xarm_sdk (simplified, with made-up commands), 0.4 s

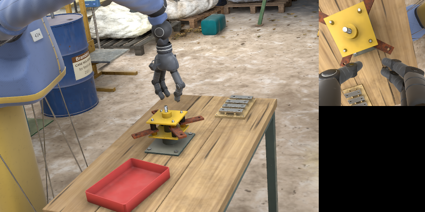R 683 -114 163, 1 1 -100, -77 63 0, 48, tips 0 -36 177, 15 35 178, -15 35 178. Base. Camera 975 -1810 816, -18 91 -37, 98 15 -12
arm.set_servo_cartesian([683.1, -114.2, 162.8, -179.9, 0.6, -129.3])
arm.set_gripper_position(269)
arm.move_thumb(0.0, -35.7, 176.8)
arm.move_index(15.2, 35.1, 178.0)
arm.move_middle(-15.2, 34.8, 177.8)
base.move(0.0, 0.0, 0.0)

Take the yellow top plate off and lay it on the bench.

arm.set_servo_cartesian([678.8, -210.9, 161.1, -180.0, 0.2, -129.3])
arm.move_thumb(0.0, -35.5, 176.8)
arm.move_middle(-15.2, 34.9, 177.8)
